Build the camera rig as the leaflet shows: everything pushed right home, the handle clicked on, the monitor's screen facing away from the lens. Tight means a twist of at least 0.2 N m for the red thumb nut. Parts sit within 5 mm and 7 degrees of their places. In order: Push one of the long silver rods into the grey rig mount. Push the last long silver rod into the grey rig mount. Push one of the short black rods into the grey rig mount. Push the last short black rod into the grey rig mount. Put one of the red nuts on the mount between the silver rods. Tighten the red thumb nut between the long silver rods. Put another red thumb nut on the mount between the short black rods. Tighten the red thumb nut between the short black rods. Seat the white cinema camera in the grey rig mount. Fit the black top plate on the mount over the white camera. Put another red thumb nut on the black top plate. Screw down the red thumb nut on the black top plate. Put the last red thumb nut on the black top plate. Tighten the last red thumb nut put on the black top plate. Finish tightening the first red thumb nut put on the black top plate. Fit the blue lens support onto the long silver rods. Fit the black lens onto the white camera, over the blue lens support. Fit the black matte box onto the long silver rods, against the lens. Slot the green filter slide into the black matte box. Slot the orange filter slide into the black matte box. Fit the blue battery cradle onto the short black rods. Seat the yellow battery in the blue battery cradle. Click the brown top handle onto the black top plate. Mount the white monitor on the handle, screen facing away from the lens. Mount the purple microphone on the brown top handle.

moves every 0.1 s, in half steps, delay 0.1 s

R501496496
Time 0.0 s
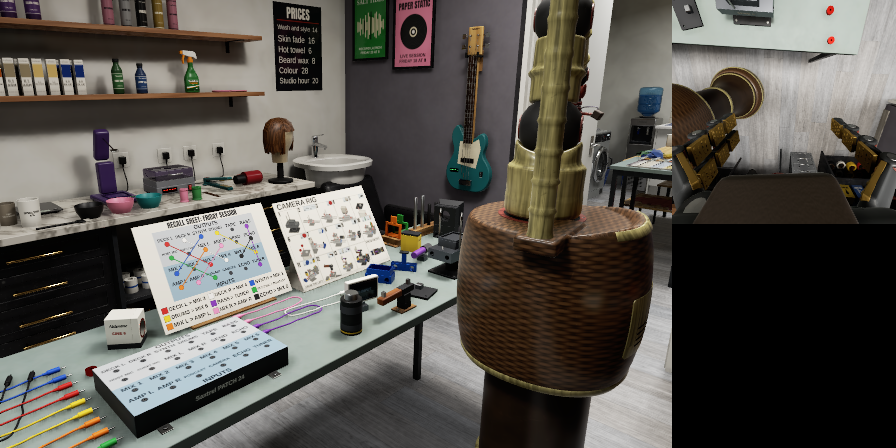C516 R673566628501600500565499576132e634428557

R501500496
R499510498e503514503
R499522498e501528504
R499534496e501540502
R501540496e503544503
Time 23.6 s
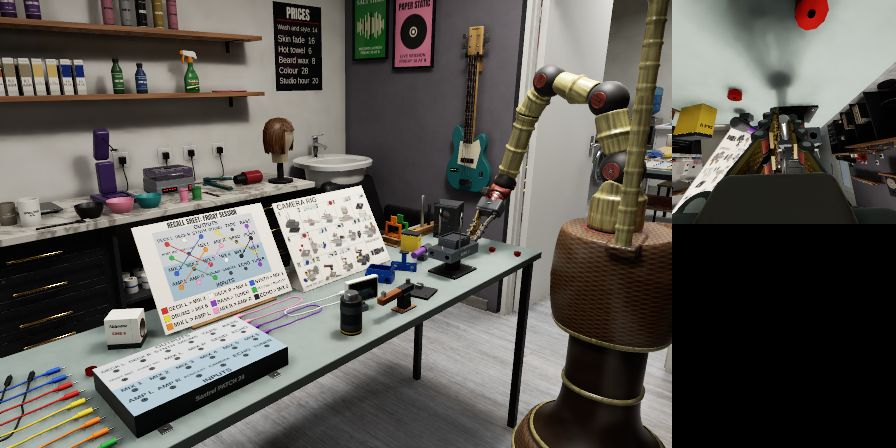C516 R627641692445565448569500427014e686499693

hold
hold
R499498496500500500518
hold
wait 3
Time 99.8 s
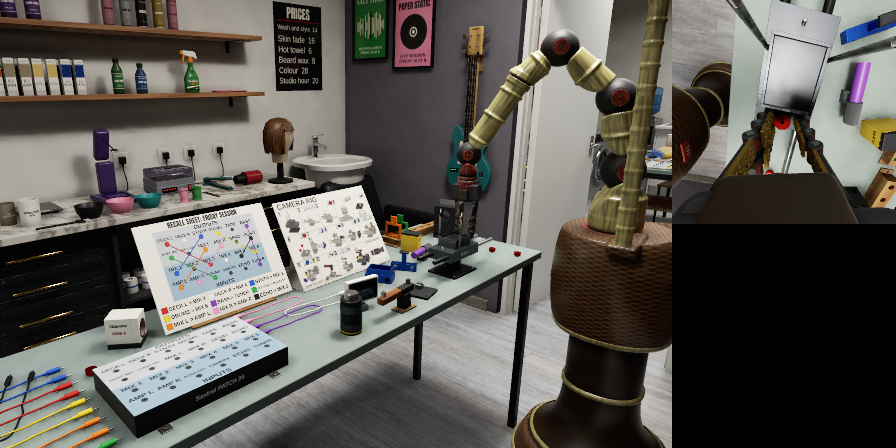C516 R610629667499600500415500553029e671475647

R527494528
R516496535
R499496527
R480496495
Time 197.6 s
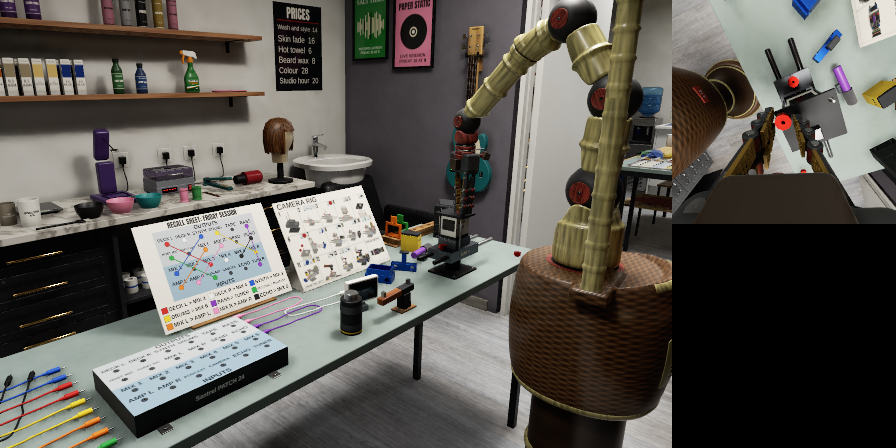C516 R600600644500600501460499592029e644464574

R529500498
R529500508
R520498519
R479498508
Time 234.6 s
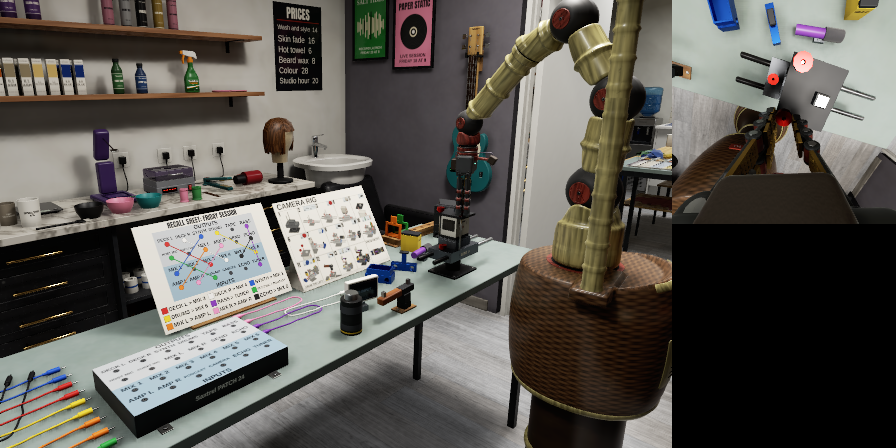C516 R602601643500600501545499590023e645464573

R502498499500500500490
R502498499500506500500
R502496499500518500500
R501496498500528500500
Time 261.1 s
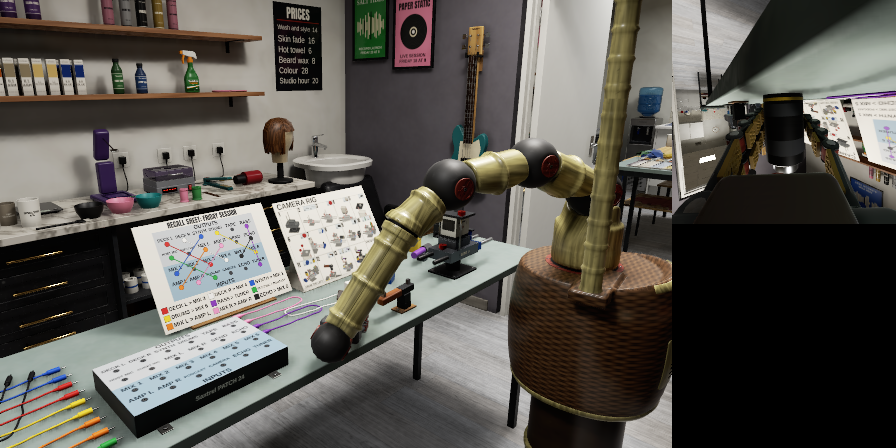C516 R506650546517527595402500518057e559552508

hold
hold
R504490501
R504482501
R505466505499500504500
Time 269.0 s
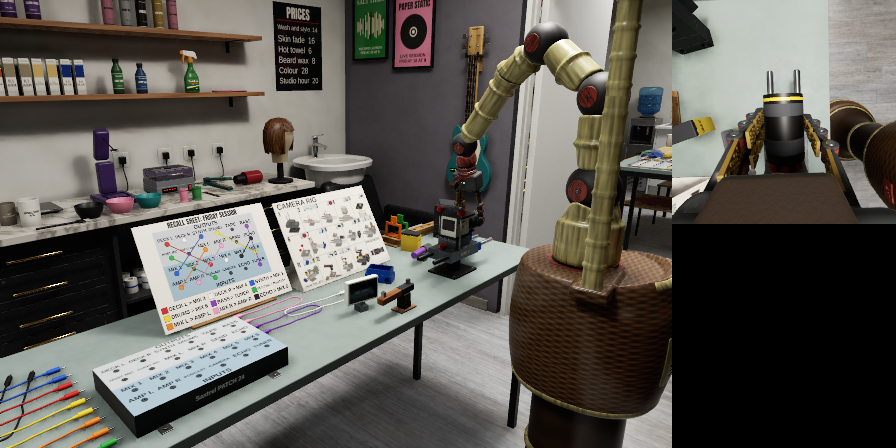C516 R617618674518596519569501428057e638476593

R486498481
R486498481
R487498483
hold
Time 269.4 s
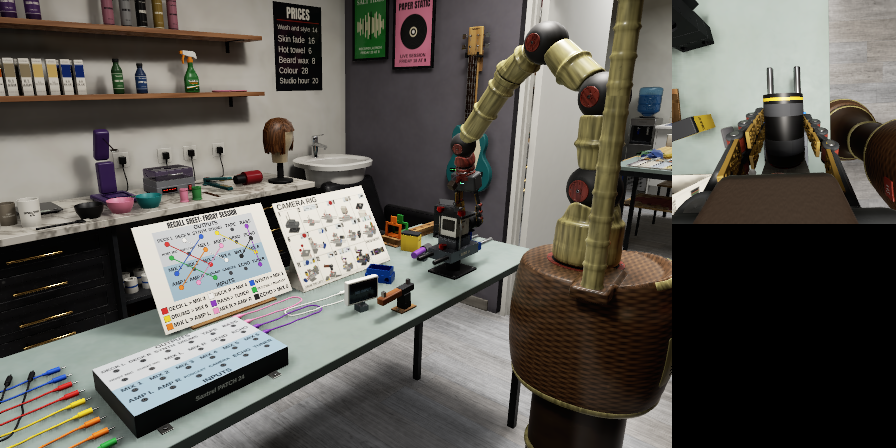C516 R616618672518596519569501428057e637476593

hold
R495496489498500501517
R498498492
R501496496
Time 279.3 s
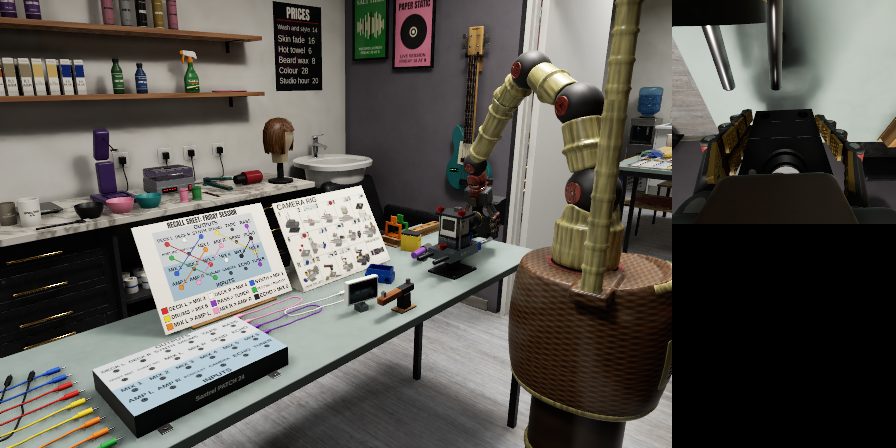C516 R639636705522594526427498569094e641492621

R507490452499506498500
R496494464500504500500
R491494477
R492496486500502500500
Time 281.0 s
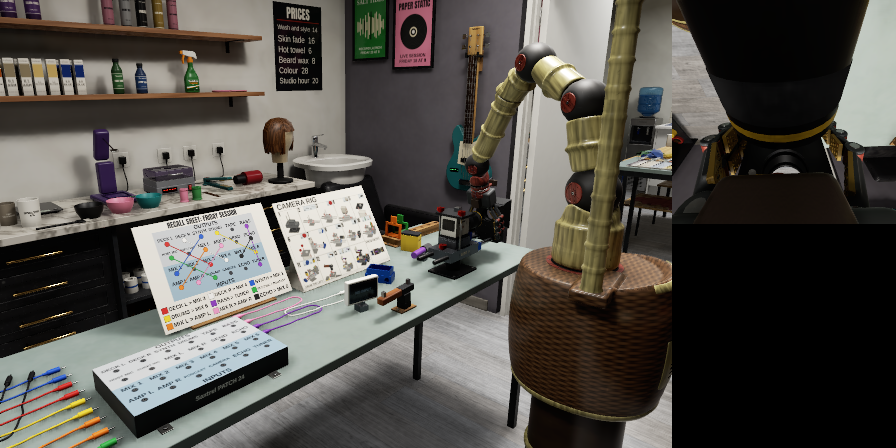C516 R637635692524594524431499572094e640487613

R493496490
R491496490
R491494490
R491494490
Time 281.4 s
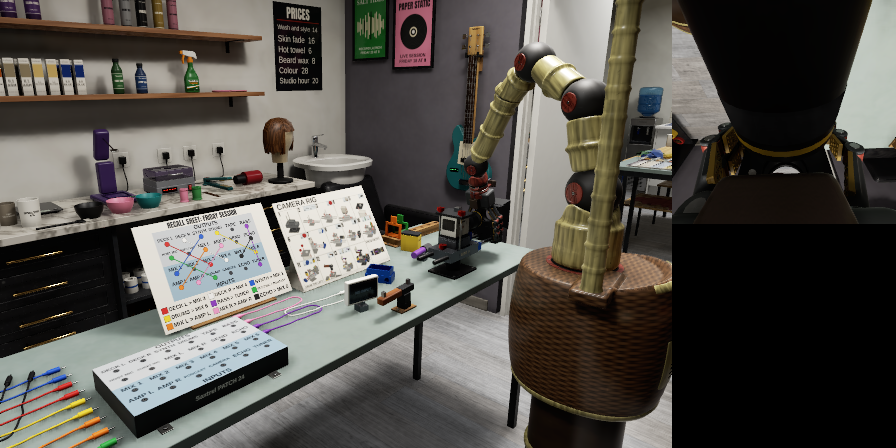C516 R636635691524594524431499572094e639487612

R490496486
R490496486
R490496486
hold
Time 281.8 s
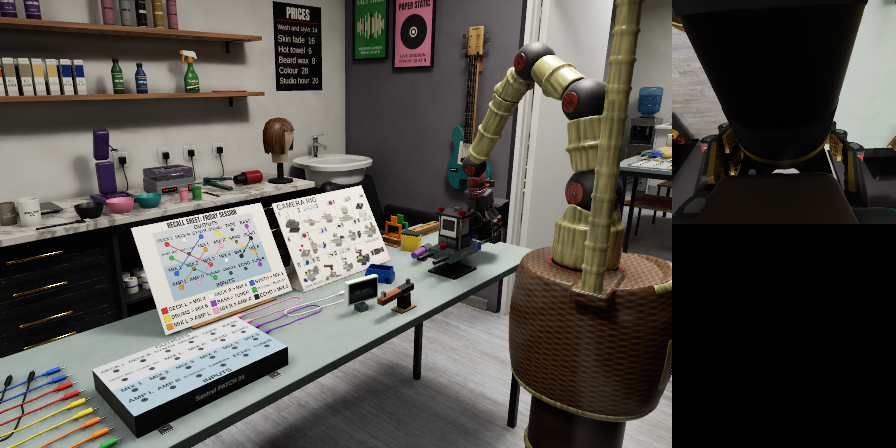C516 R634635690525594524431499573094e638487611

hold
hold
hold
R492496488
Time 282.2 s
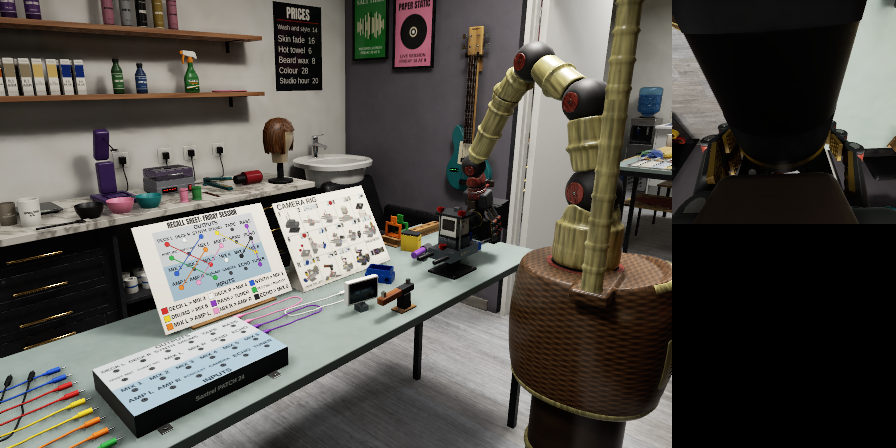C516 R634635689525594524431499572094e638487611

R489496484
R484496480
R481496476
R478496473497498503500
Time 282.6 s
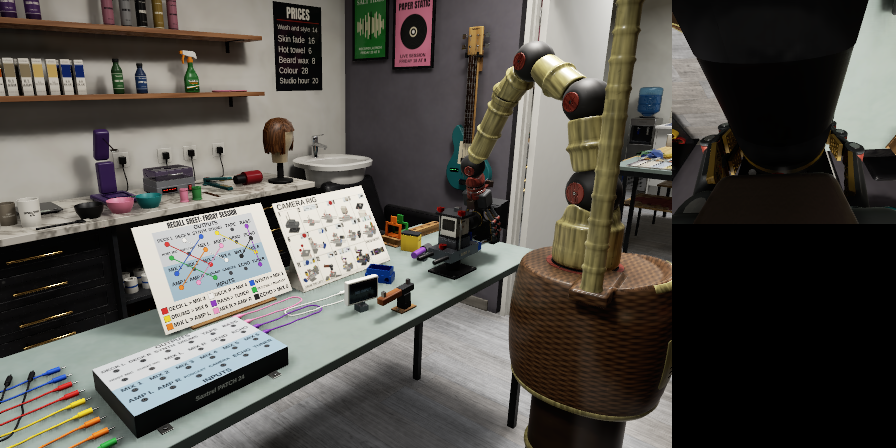C516 R632635688525594524431499573094e637486610

R478496473
R478496473
R478496473
R478496475
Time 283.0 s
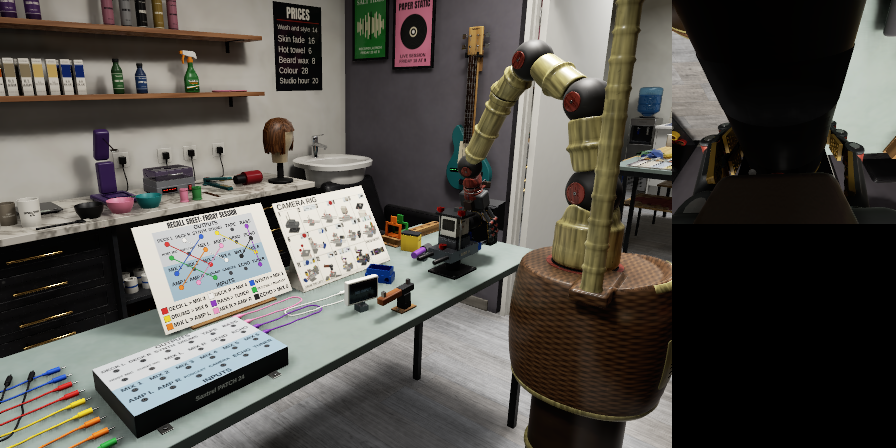C516 R629635684524594524431499573094e636486608

R480496474497498503500
R481496478497500503500
R482496480
R485496484
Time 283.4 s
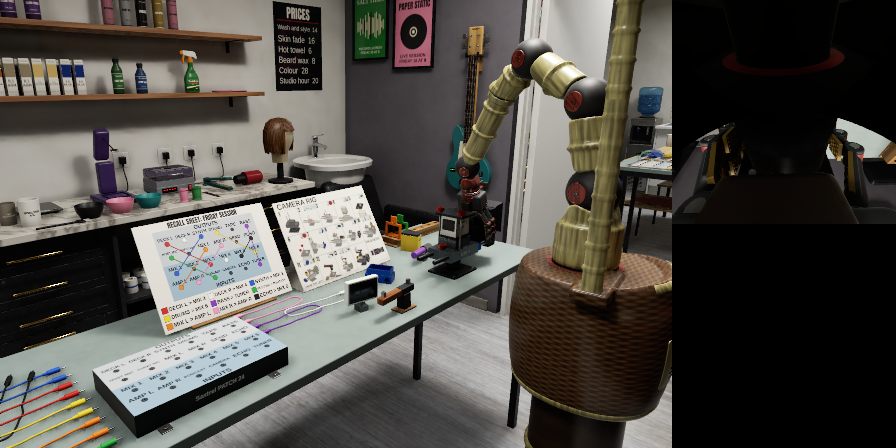C516 R625635681524594524430500572094e634485606

R487496485
R488496487
R490496488
hold
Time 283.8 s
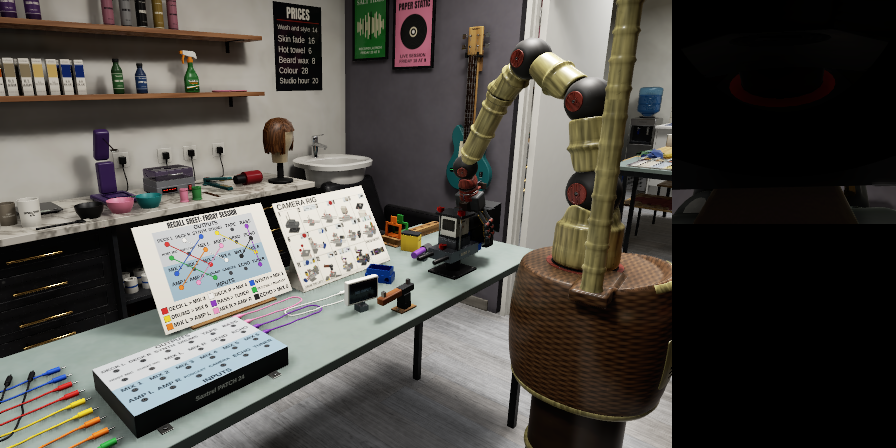C516 R624635679524594523430500572094e633485606

hold
R496498495499500502516
R499496496
hold
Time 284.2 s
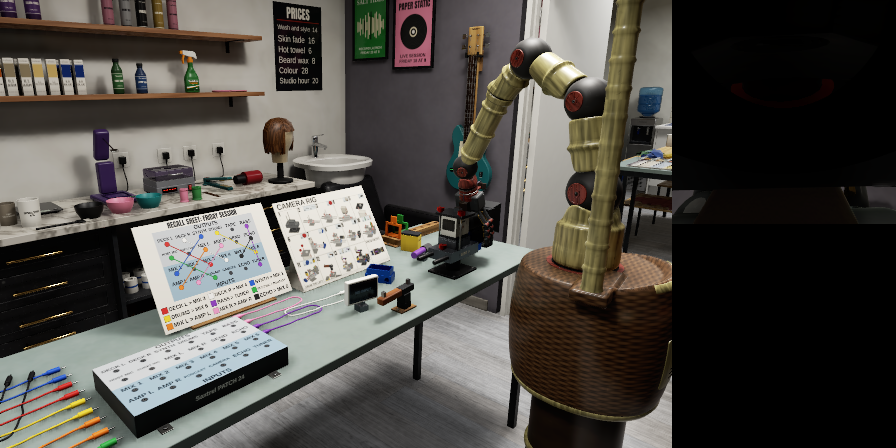C516 R623635679524594523430500572094e633485606

R499496496
hold
R504498499
hold
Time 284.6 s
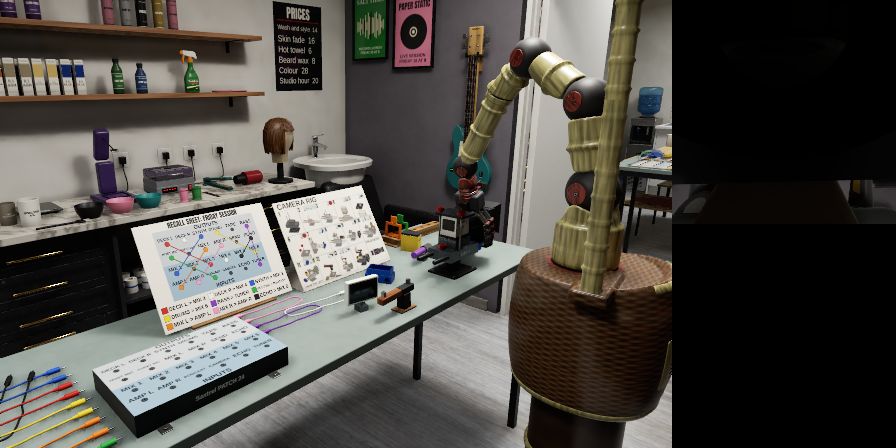C516 R623635679523595523430500572109e634485606

hold
hold
R501488496
R501478496
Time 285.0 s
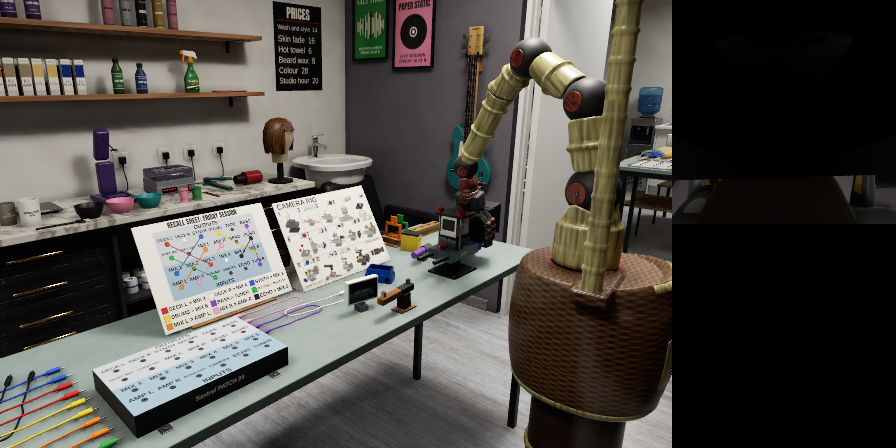C516 R623635679523595522430500572110e634485606

R501464498
R501452498
R500438500
R499430498
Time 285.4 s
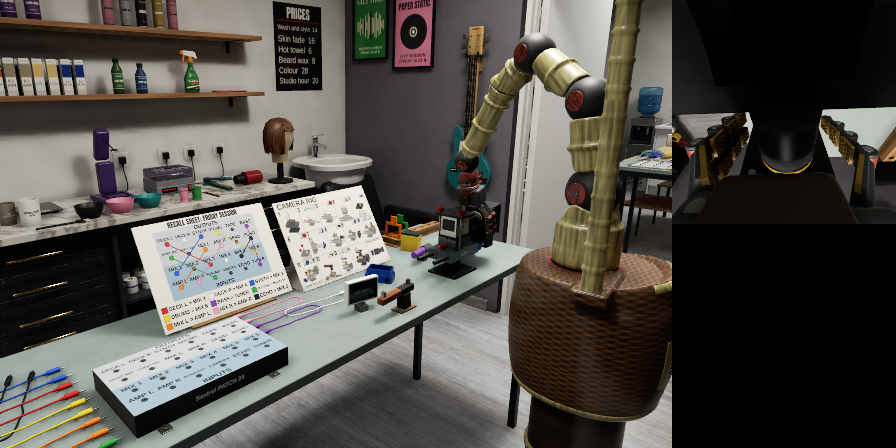C516 R624628679523595523430500572110e636481603

R499426498501500498500
R501428498
R500426500
R498428501500502500460
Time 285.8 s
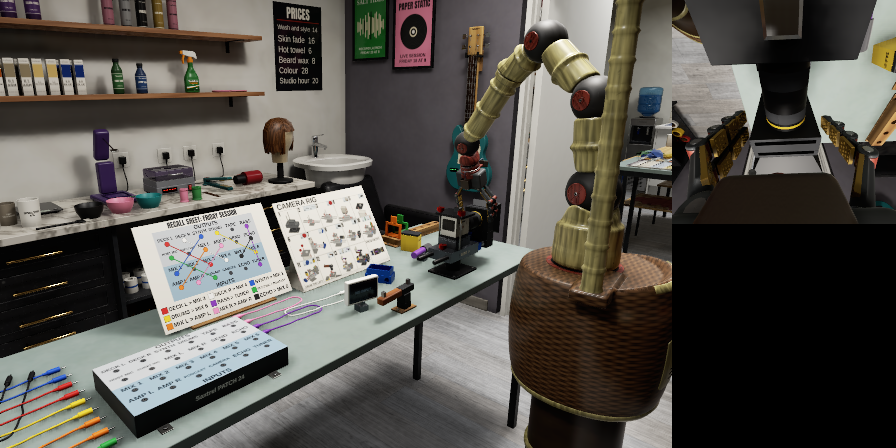C516 R623613679524594524430500572110e639474594

R490434509501506502460
R480446518502512506460
R466458535506522513500
R452470549509530518500
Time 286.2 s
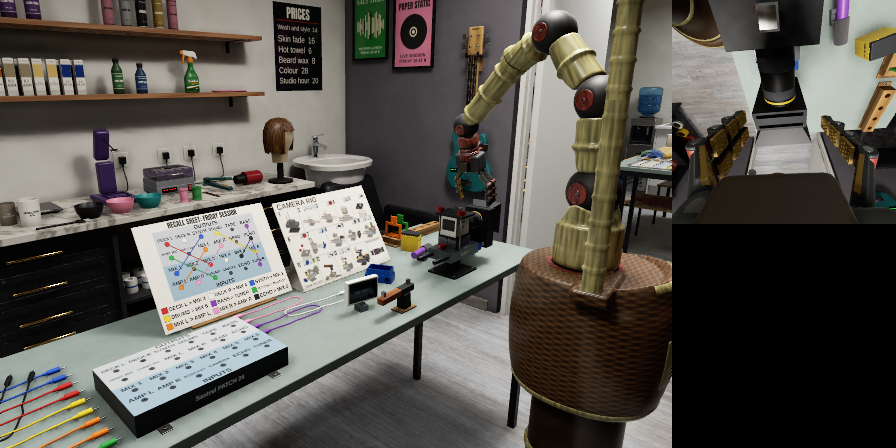C516 R621600681523594523434498575109e641470590

R439482563510538522460
R433490571509544524460
R430494576510546526460
R428494577510546528460
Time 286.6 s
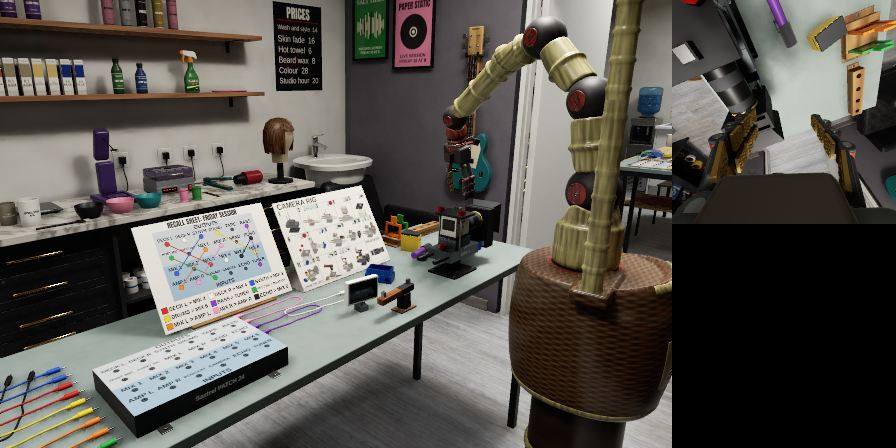C516 R608596695515596524459484590078e637473597

R428496575508546529460
R430498574508546529460
R431508572506546527460
R431516572504544528500
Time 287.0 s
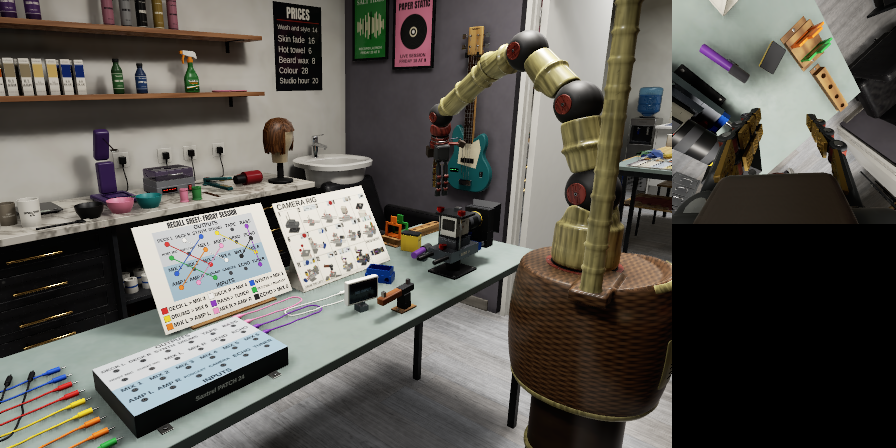C516 R593596712504597525497475597070e631481609

R433526571502544529460
R436538566502546529463
R442546560502546529500
R451552554500544529500
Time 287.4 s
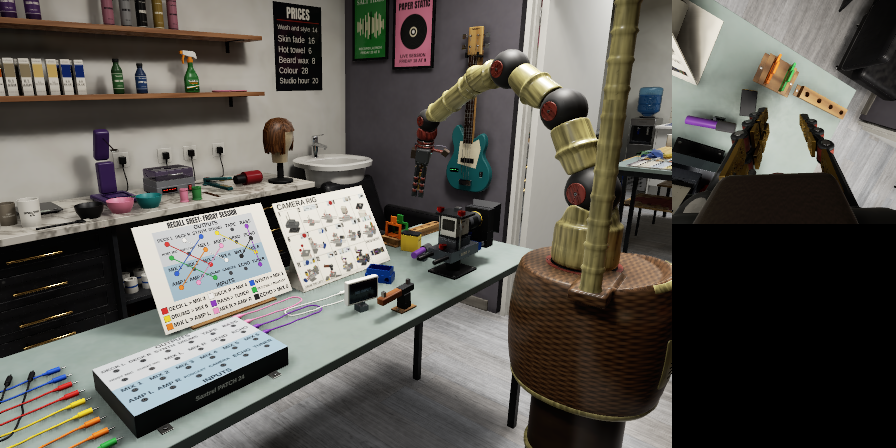C516 R577602728493596526535478591044e625493622

R463556544499540525500
R474558532498534523500
R483550521499526519500
R491538511500520515500
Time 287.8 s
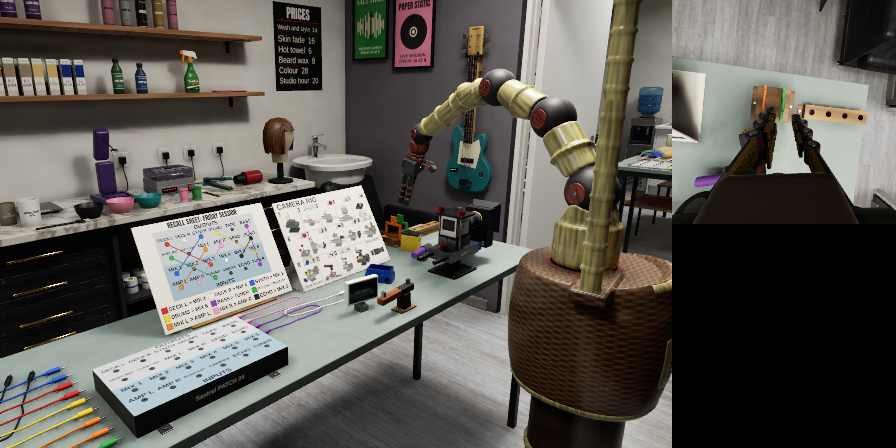C516 R568615738484595527564489576024e621505632

R495526504500514508500
R498514501500508506500
R498504501
hold
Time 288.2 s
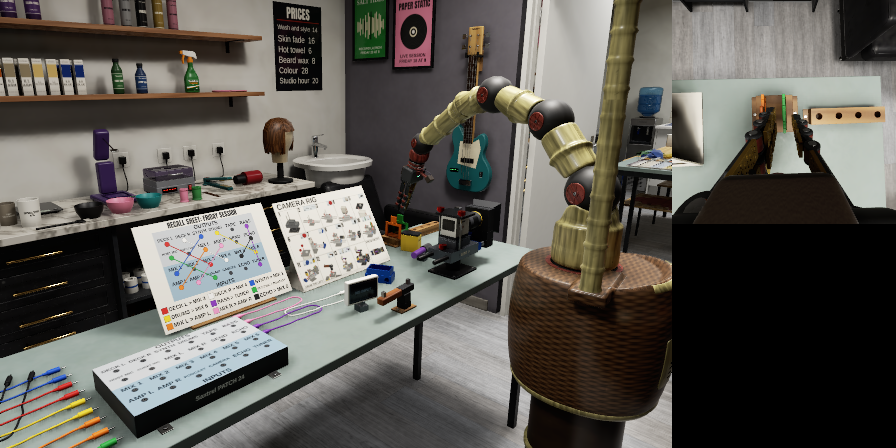C516 R567622740480594528572495569024e621509634

hold
hold
R499502498
R498508499502502499500
R496518501
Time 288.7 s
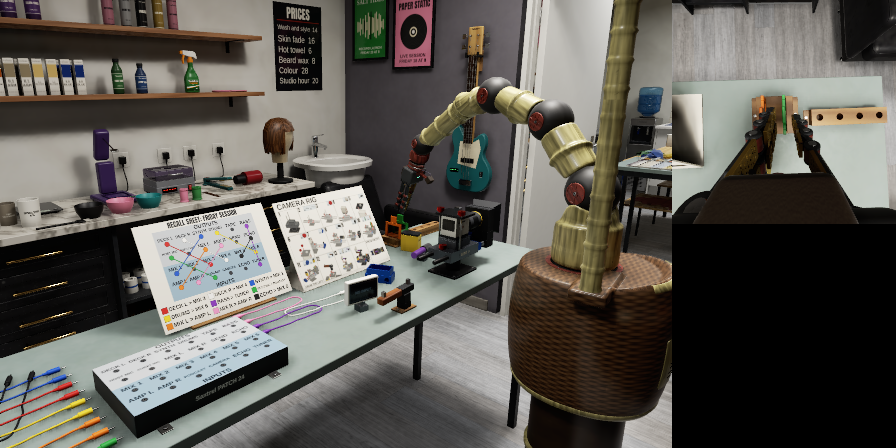C516 R566623741479594528572495569024e621510635

R495522504
R495524505
R495520505
R498512501
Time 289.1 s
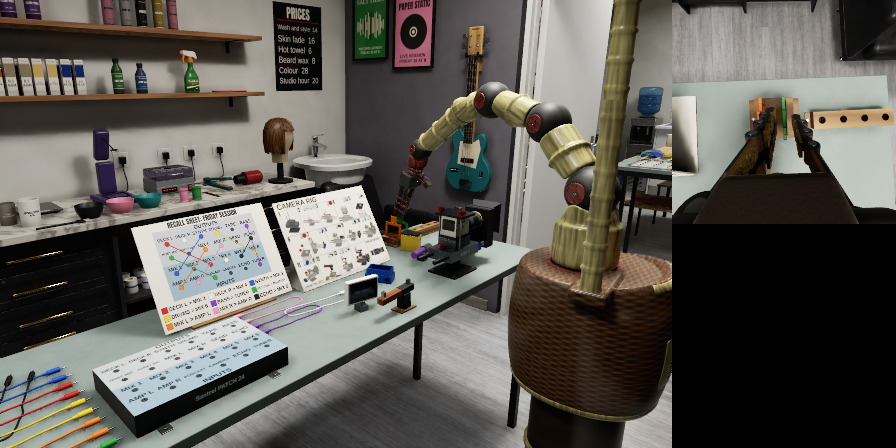C516 R565628742480594529573495568024e620514637

R499502498
hold
R499498498
R499496498500500500476
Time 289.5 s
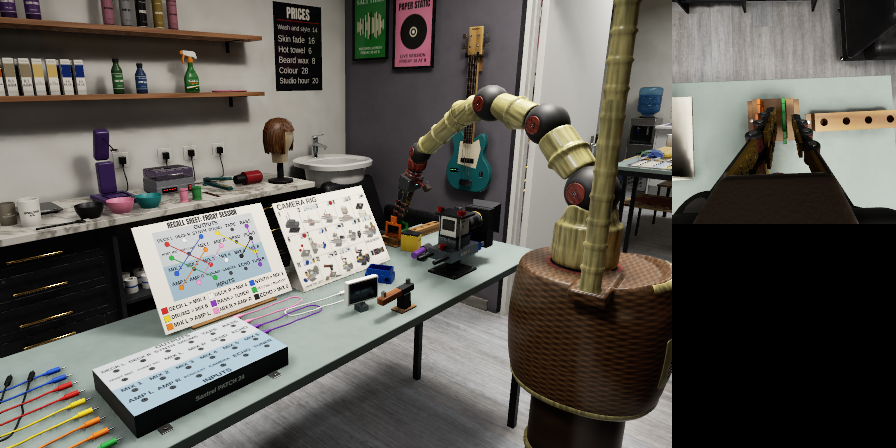C516 R565630743480594529573495568024e619515637

hold
hold
hold
hold
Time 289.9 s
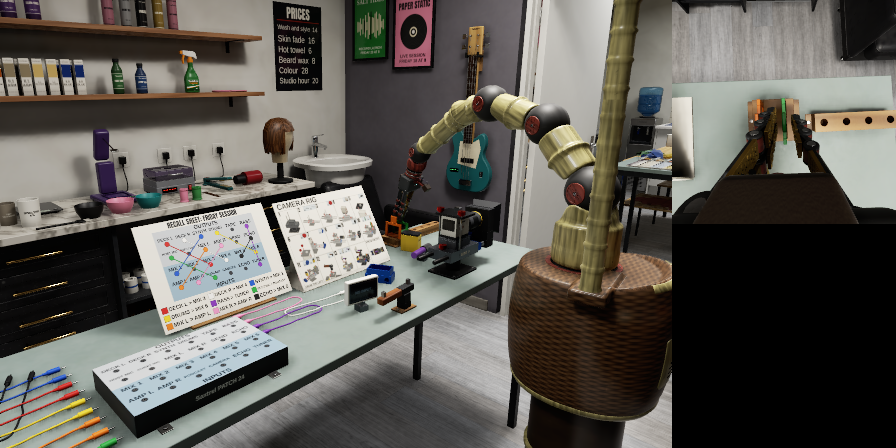C516 R565630743480594529573495568020e619515637

hold
hold
hold
hold
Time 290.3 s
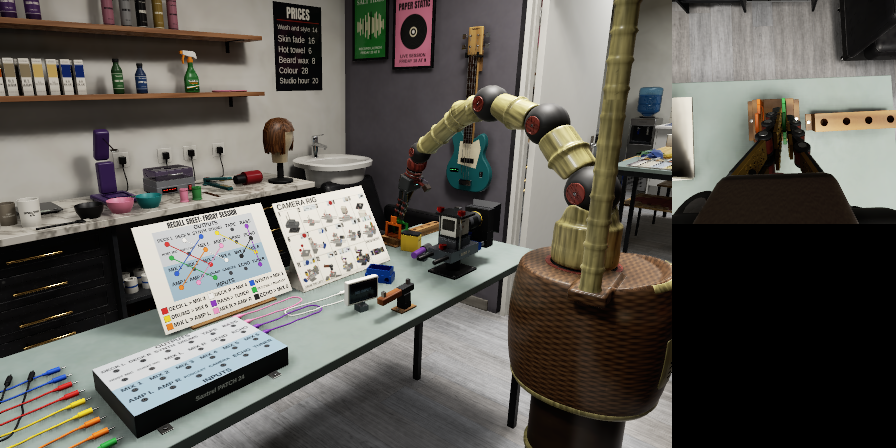C516 R565630743480594529573495568006e619515637

hold
hold
hold
R501490498
R501482496
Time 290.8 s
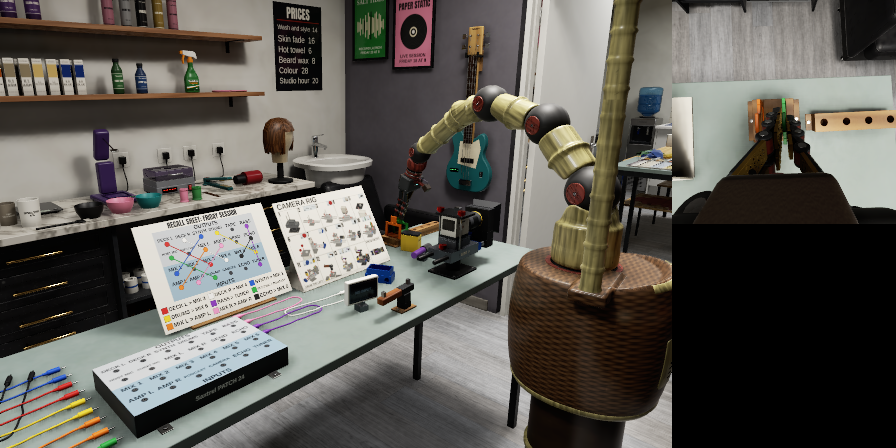C516 R565630743480594529573495568005e619515637

R499468496
R499458496
R500446494
R504438491
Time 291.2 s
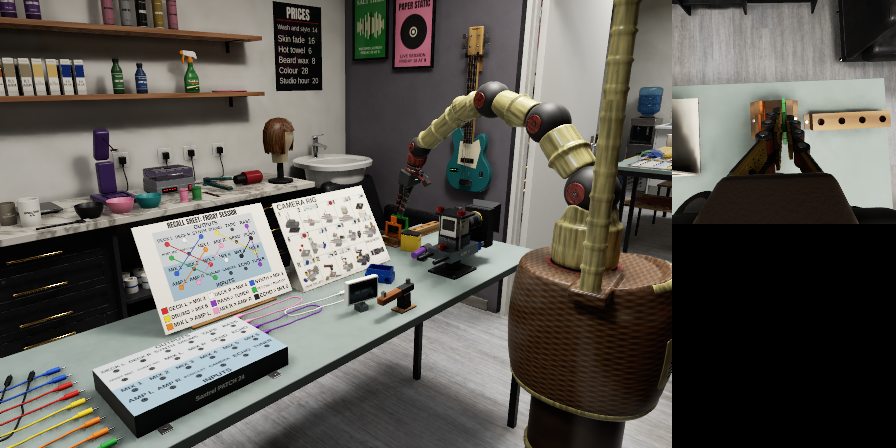C516 R565624743480594529573495568005e620513636

R512430484
R520422476
R528414467
R535406463498500501500
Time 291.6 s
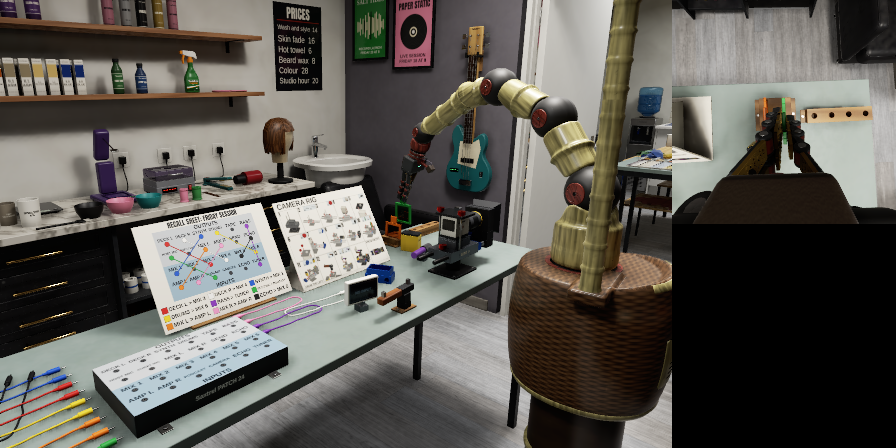C516 R568609739479593529573495568005e622503631

R538404460
R540404459
R542406457496500501500
R543408454
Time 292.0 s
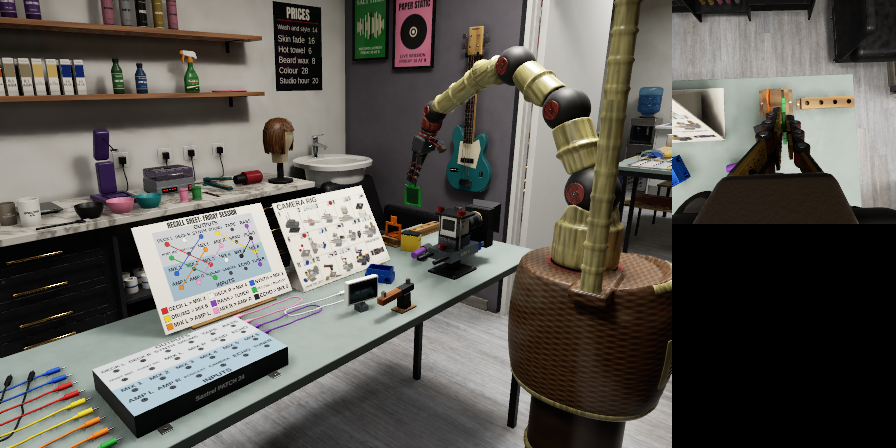C516 R576589731479593529573495568005e629489620

R548420451
R555438445
R563460436498498501500
R571476428
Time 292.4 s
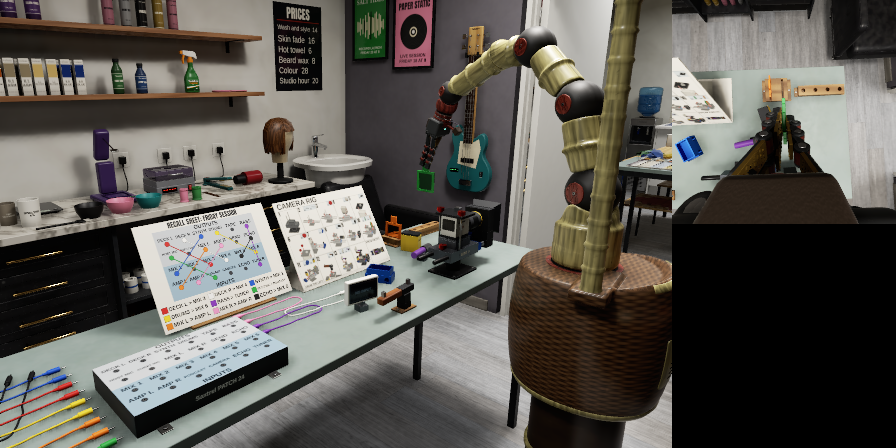C516 R587573720478593528573497568005e637477608

R576488424496500501500
R578494422
R579496419
R579494419498500499500
